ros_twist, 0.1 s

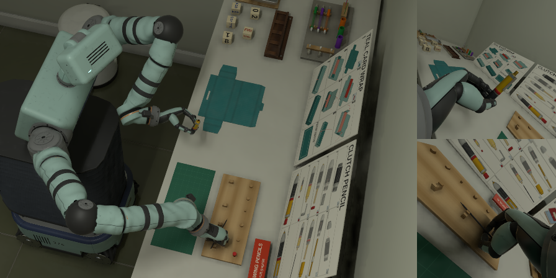R 671 -305 6, 0 0 -100, 100 0 0, 0, tips 14 33 90, 16 43 91, 6 36 58. L 517 3 119, 87 -41 -26, -43 -90 -1, 10, tips 12 -28 104, 17 -50 105, 3 -50 104. Base. Camera 791 -1051 1777, -11 52 -84, 97 24 2

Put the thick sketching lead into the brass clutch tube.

right_twist: {linear: {x: 0.000, y: 0.000, z: 0.000}, angular: {x: 0.00, y: 0.00, z: 0.00}}
right_gripper: {position: 0.006}
right_thumb: {thumb_x: -0.011, thumb_y: -0.022, thumb_z: 0.000}
right_index: {index_x: -0.011, index_y: 0.018, index_z: -0.001}
right_middle: {middle_x: 0.000, middle_y: 0.000, middle_z: 0.000}
left_twist: {linear: {x: 0.000, y: 0.000, z: 0.000}, angular: {x: 0.00, y: 0.00, z: 0.00}}
left_gripper: {position: 0.000}
left_thumb: {thumb_x: 0.000, thumb_y: 0.000, thumb_z: 0.000}
left_index: {index_x: 0.000, index_y: 0.000, index_z: 0.000}
left_middle: {middle_x: 0.000, middle_y: 0.000, middle_z: 0.000}
cmd_vel: {linear: {x: 0.000, y: 0.000}, angular: {z: 0.00}}
